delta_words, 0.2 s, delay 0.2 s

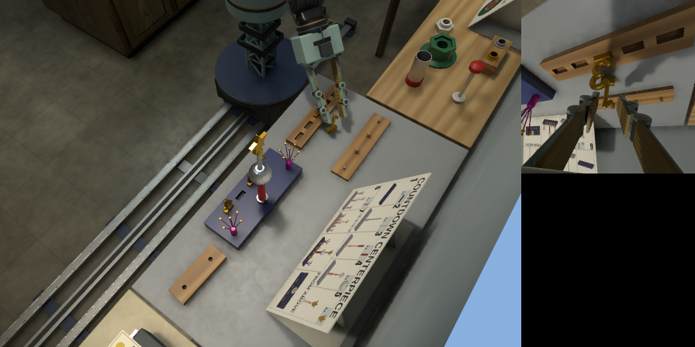R 183 997 753, 27 73 -63, 92 0 40, 38. Base. Camera 1077, -3 87 48, 100 4 0

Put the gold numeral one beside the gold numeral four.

R away 1 cw 1 close 23 B500500500
